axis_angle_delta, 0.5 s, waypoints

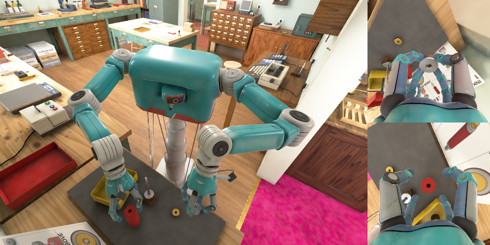R 591 40 1012, 31 33 -89, 7 -94 -32, 74, tips 0 -44 123, 44 0 123, 0 44 123, -43 0 123. L 551 250 1085, 40 -3 -92, 26 96 8, 31, tips 0 23 122, 22 0 123, 0 -22 123, -22 0 123. Base. Camera 763 259 1595, -72 -20 -67, -31 95 5

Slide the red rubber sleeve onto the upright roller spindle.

right position: -0.1 0.0 -5.1; gripper: 5.5; thumb: 0.0 1.0 0.0; index: -1.0 0.0 0.0; middle: 0.0 -1.0 0.0; ring: 1.0 0.0 0.0
left position: 0.0 0.0 0.0; gripper: 1.7; thumb: 0.0 -1.0 -0.5; index: -1.9 -0.4 -0.9; middle: 0.1 2.1 -1.0; ring: 1.9 -0.4 -0.9
base: 0.0 0.0 0.0
